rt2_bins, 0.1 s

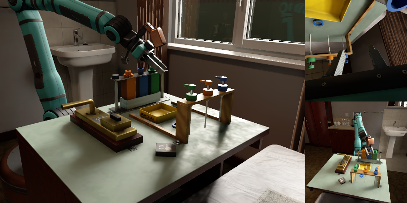R 559 204 172, 63 44 -65, -57 82 0, 53. Camera 1263 -513 386, -68 65 -33, 69 73 1

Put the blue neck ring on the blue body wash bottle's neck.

0 142 122 121 129 128 130 132
